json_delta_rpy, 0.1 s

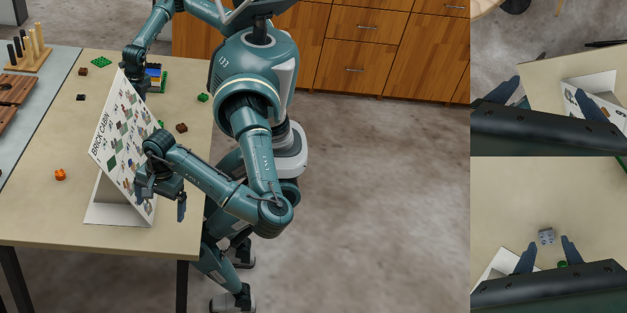R 420 -142 808, 0 1 -100, -58 -81 -1, 49. L 249 419 899, -1 0 -100, 92 -40 -1, 110. Base. Camera 117 1258 1802, -4 -76 -64, -99 -3 10

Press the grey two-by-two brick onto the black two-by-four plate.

{"right": {"position": {"x": 0.9, "y": 0.4, "z": -3.9}, "grip": 0.38}}
